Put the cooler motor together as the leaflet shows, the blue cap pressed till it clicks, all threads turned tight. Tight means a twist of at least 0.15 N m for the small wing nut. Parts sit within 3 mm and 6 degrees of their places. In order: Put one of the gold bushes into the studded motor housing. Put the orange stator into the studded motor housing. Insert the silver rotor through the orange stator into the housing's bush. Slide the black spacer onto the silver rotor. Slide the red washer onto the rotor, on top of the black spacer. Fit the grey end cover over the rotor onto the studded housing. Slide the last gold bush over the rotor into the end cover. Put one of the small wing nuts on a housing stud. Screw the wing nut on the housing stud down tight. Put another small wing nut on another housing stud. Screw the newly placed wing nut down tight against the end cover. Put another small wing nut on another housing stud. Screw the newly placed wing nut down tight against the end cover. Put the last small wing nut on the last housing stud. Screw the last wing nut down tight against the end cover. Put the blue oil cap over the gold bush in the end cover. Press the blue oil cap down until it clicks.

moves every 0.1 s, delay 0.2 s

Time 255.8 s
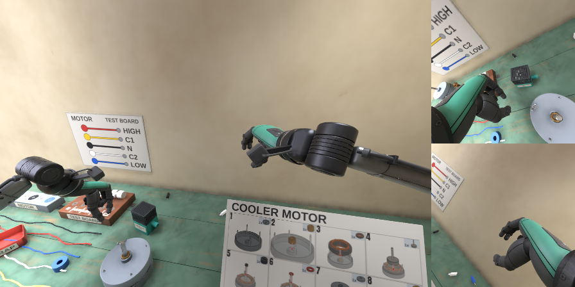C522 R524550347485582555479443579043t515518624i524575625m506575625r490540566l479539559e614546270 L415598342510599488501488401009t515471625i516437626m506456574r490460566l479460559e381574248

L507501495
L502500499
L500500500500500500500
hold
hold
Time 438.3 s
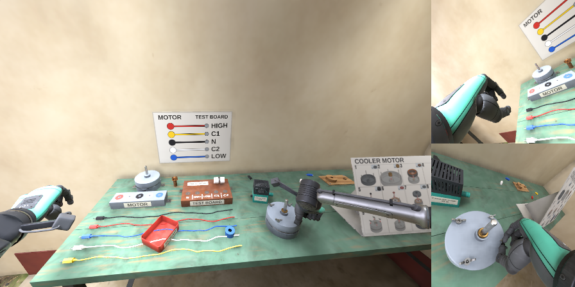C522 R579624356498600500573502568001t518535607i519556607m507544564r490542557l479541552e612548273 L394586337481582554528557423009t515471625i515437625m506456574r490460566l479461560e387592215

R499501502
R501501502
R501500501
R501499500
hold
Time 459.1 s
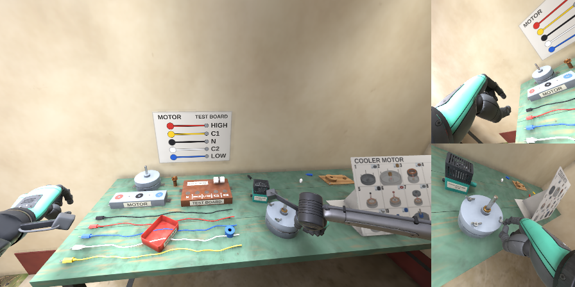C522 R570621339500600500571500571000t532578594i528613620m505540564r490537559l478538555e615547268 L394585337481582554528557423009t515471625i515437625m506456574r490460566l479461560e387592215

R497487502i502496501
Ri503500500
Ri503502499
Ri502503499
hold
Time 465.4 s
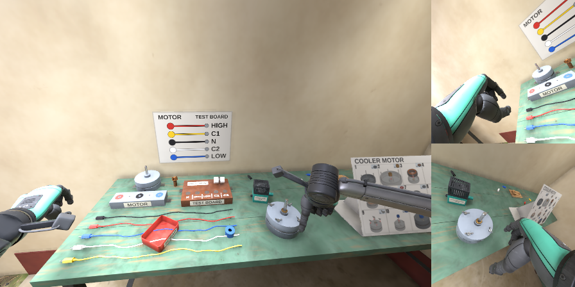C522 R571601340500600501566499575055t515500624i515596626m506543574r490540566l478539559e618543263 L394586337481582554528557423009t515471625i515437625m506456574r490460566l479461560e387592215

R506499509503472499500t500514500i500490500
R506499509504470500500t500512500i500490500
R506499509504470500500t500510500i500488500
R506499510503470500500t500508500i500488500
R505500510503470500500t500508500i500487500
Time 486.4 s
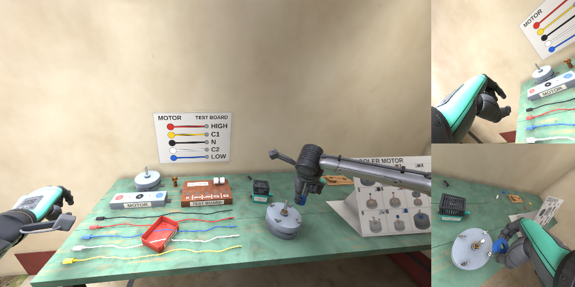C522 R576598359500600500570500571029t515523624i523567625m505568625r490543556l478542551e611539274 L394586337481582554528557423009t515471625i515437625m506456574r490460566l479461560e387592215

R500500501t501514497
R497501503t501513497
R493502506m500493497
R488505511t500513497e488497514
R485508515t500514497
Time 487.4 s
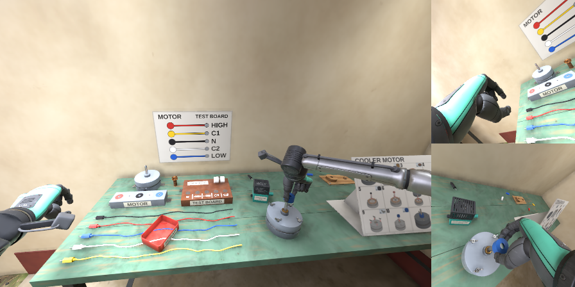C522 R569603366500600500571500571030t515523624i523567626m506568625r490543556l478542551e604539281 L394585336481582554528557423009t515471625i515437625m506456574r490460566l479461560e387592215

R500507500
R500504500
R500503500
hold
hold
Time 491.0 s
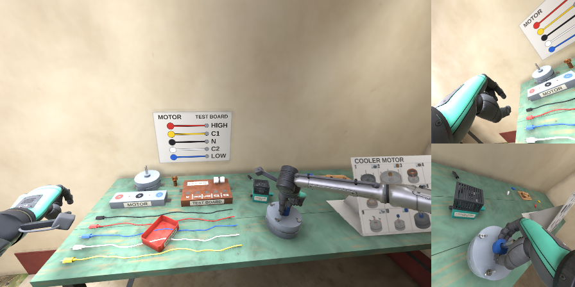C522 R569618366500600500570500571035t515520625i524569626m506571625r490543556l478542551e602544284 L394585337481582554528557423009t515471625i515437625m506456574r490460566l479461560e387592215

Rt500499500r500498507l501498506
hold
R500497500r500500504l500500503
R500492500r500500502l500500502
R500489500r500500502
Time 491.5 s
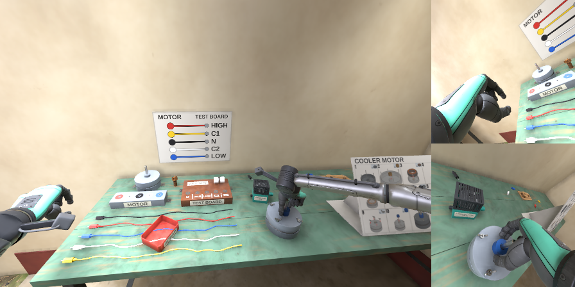C522 R569618366500600500570500571044t515517625i524576626m506576625r490541563l479539557e602544284 L394585337481582554528557423009t515471625i515437625m506456574r490460566l479461560e387592215

R500488500
R500490499l501500501
Rr500499501
R500499500
Rt500504500i499497500m500497500
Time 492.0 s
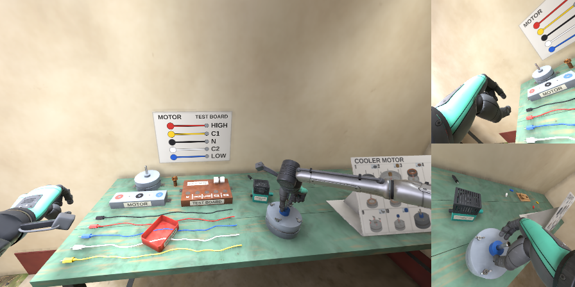C522 R569613366500600500570500571044t515517625i524576626m506576625r490541565l479539559e603543283 L394585337481582554528557423009t515471625i515437625m506456574r490460566l479461560e387592215

Rt500509500i499491500m500491500
Rt500513500i500487500m500488500
Rt500512500i500488500m500488500
Rt501508498i500496499m500496499r500500499
Rt500501500i500498500m500498500r500501500
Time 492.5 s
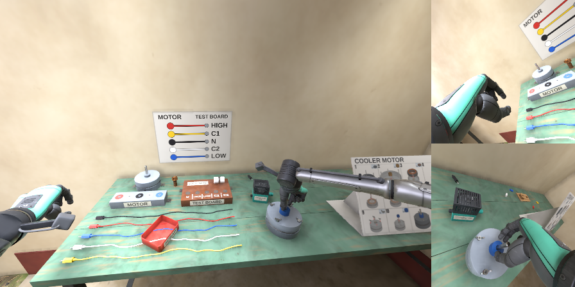C522 R569613366500600500570500571024t515527625i524566626m506566626r490540566l479539559e603543283 L394585337481582554528557423009t515471625i515437625m506456574r490460566l479461560e387592215

R500500500t500502499i500498499m500498499
R500503500t501511497i499493498m500493498r500500498l500500499
R500507500t500501500i500499500m500499500r500499500l500499500
R500508500t500505499i500498500m500498500r500500499l500500499
R501509500i500499500m500499500r500500497l501500497
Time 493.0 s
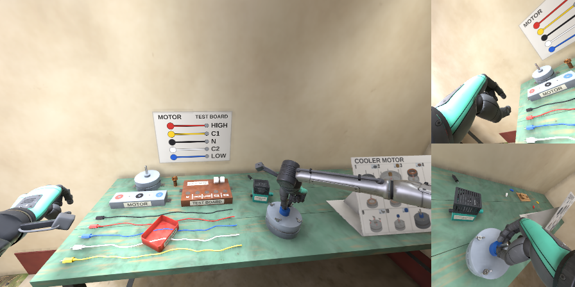C522 R568614366500600500570500571008t516536623i523558624m506559624r490540565l479539559e603543283 L394585337481582554528557423009t515471625i515437625m506456574r490460566l479461560e387592215

R501510500t500500499i500501500m500501500
R501513500t500501500i500500501m500500501r500500497
R501514500r500501498l500501498
R501516499t501504500i500499500m500499500
R501517499t500503500r500501498
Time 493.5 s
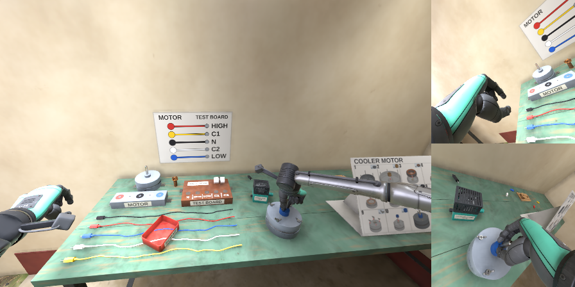C522 R569616368500600501570499571009t515534623i523558625m506558624r490540562l479539556e603544285 L394585337481582554528558423009t515471625i515437625m506456574r490460566l479461560e387592216

Rt500502500
Rt500501500i500501500m500500501r500501500
Rt500499501r500500501l500500501
Rm500501501r500500502
R502516500l500499502
R502511499r500500502
R502505499t500498501l501499502
R502499500
R501495499t500498500
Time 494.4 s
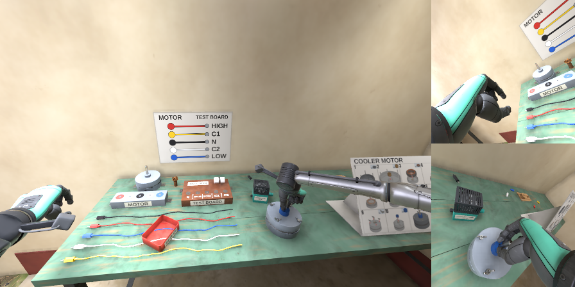C522 R569615367500600501570500571008t515536623i523558624m506559624r490541562l478540556e603544285 L394585337481582554528558423009t515471625i515437625m506456574r490460566l479461560e387592216

R500494499t500501500l500500499e500493499
Rt500502499m500500499r500500499l499500499e499494500
Rt500500499i500502500m500501499
Rt500499500i500503500m500502500
Rt500497500i500503500m500503500
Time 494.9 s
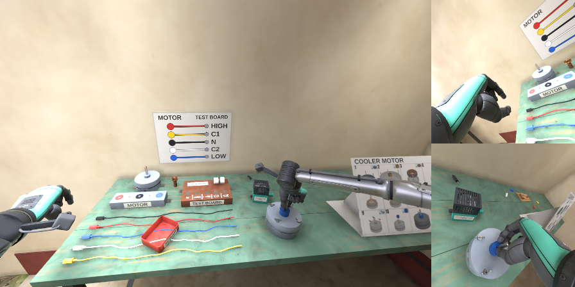C522 R568614367500600500570500571010t515534624i523559625m506559625r490541563l478539557e603543284 L394586337481582554528558423009t515471625i515437625m506456574r490460566l479461560e387592215

Rt500493500i500507500m500507500r500500501l501500501
Rt500487501i500512501m500512501r500500502l501500502
Rt500486501i500513501m500513501
Rr500500502l500500502
Rt500495500m500505500
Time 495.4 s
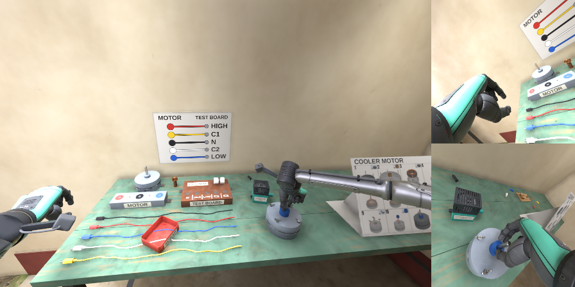C522 R568614367500600500570500571025t515527624i523567625m506567625r490541563l479539558e603543284 L394586337481582554528557423009t515471625i515437625m506456574r490460566l479461560e387592215

Ri501502500r500499501
Rt500499500
hold
R500501500
R500504500
R500508500
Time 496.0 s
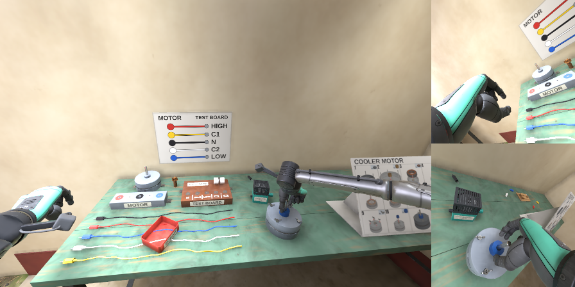C522 R569614367500600500570500571045t515517624i524577626m506577625r490540566l478539559e603543284 L394586337481582554528557423009t515471625i515437625m506456574r490460566l479461560e387592215

R500510500
R500509500
hold
hold
hold
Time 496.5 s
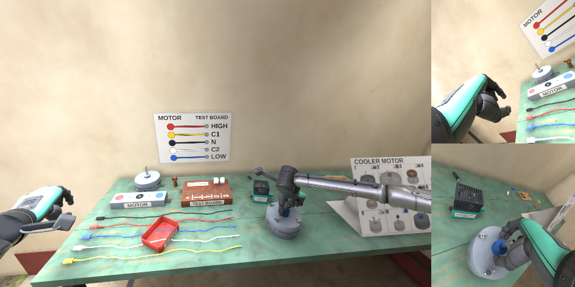C522 R568619367500600500570500571045t515517624i524577626m506577625r490540566l478539559e602545284 L394586337481582554528557423009t515471625i515437625m506456574r490460566l479461560e387592215

Rt500504500i500496500m500497500
Rt500509500i500491500m500491500
Rt500502500i499499500m500499500
Rt500507499i499497499m500497499r500500499l501500499
Rt501514497i499495499m500496498r500500497l501500497
Rt502522494i499490498m499491497
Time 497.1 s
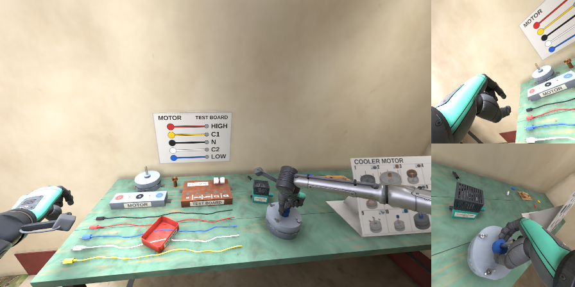C522 R568618367500600500570500571036t515521625i524572626m506573625r490540566l478539559e602545284 L394586337481582554528557423009t515471625i515437625m506456574r490460566l479461560e387592215

R501500500t502521494r500500497l501500497
Rt501522494i499491498m500490497r500500497l501501498
Rl501501498
Rr500500497l500500498
Rl500500498
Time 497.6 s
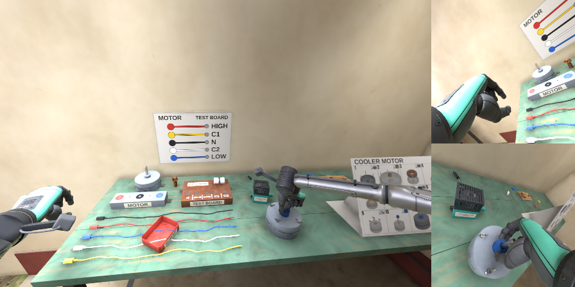C522 R568618367500600500570500571029t515525624i523568625m506570624r491540561l479540555e602545284 L394586337481582554528557423009t515471625i515437625m506456574r490460566l479461560e387592215

Rr500501497l500500498
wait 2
R501499501r499501499l500501499
R501498501
hold
R501498500r500501499l500501499
hold
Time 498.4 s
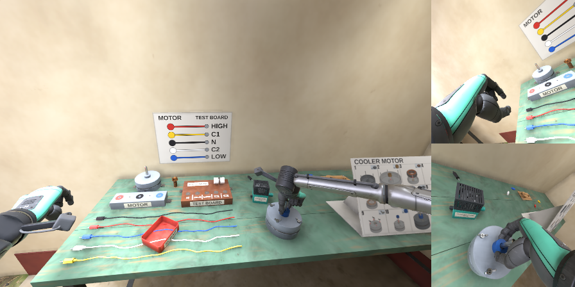C522 R568618367500600500570500571029t515524624i523567625m506570624r490541557l479541552e602545284 L394586337481582554528557423009t515471625i515437625m506456574r490460566l479461560e387592215

hold
Rt501516496i499494498m500493498r500501500
Rt500505499i500498499m500498499r499500500
Rt500499500i500501500m500501500r500499500
Rt500499500i500502500m500501500
Rt500499500i500502500m500502500
Rt500499500i500503500m500503500
Rt500496499i500505500m500505500r500500502l500499501
Rt499495500i500505501m500503501r500499506l501497503
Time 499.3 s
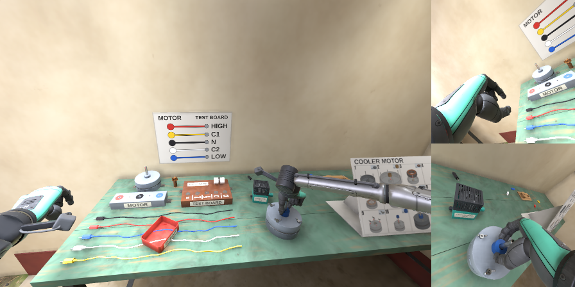C522 R568618367500600500570500571035t516521624i523570625m506572624r490541556l478542551e602544284 L394586337481582554528557423009t515471625i515437625m506456574r490460566l479461560e387592215

Rt499497500r500499505l500498505
R500500500i500502500m500501500
Rr500500502l500500502
Rr500500502l501500502
Rr500500502
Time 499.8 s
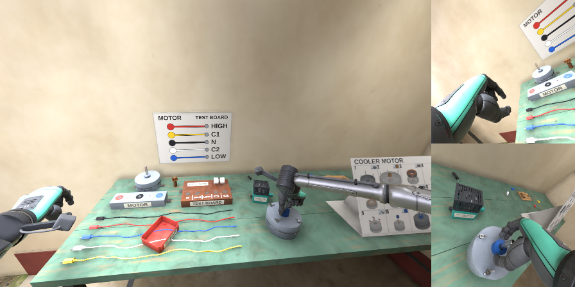C522 R569618367500600500570500571044t515517624i523576625m507576625r490540562l478539556e602544284 L394586337481582554528557423009t515471625i515437625m506456574r490460566l479461560e387592215

Rr500500502l500500502
Rr500500502l500500502
R500499500r500500502
R500497500l500500501
R500492500
R500483499
R500473499
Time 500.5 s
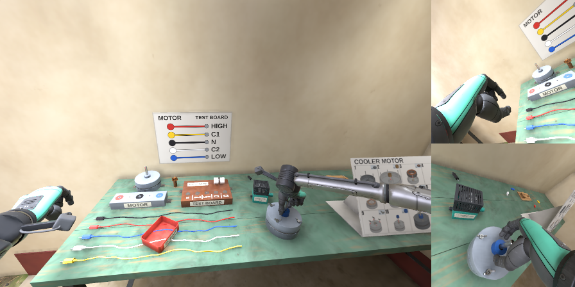C522 R569617367500600500570500571044t515517624i523576625m507576625r490540566l478539559e602544284 L394586337481582554528557423009t515471625i515437625m506456574r490460566l479461560e387592215

R501465498502500499500
R503462495504499497500
R506467489508497493500e513488486
R510475482513495489500
R512482477517494486500
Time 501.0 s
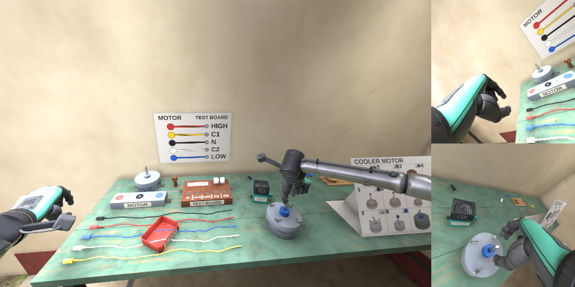C522 R569601365503600505569494572044t515517624i523576625m507576625r490540566l478539559e605540281 L394586337481582554528557423009t515471625i515437625m506456574r490460566l479461560e387592215

R514485475519494484500
R514488475519494484500
R512490477517494485500
R509493483513495489500
R506496489508497493500
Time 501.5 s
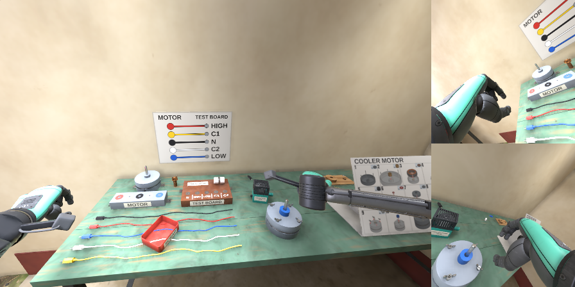C522 R577591354527589537554454570044t515517624i523576625m507576625r490540566l478539559e615540268 L394586337481582554528557423009t515471625i515437625m506456574r490460566l479461560e387592215

R503498495
R501500499501500499500
hold
hold
hold
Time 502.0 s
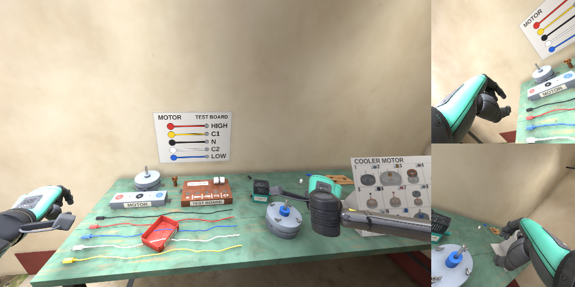C522 R579589350533582547547442567044t515517624i523576625m507576625r490540566l478539559e619543262 L394586337481582554528557423009t515471625i515437625m506456574r490460566l479461560e387592215

hold
hold
hold
hold
hold
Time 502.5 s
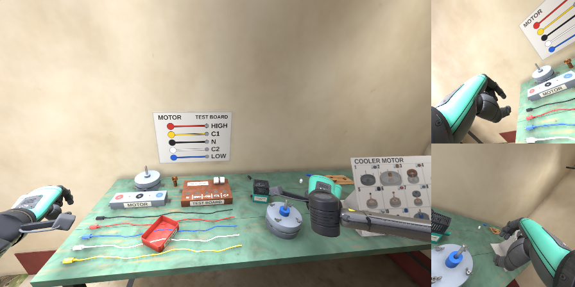C522 R579589350533582547547442567044t515517624i523576625m507576625r490540566l478539559e619543262 L394586337481582554528557423009t515471625i515437625m506456574r490460566l479461560e387592215

hold
hold
hold
hold
hold
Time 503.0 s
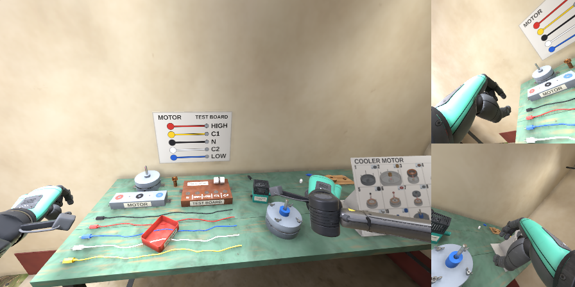C522 R579589350533582547547442567044t515517624i523576625m507576625r490540566l478539559e619543262 L394586337481582554528557423009t515471625i515437625m506456574r490460566l479461560e387592215

done
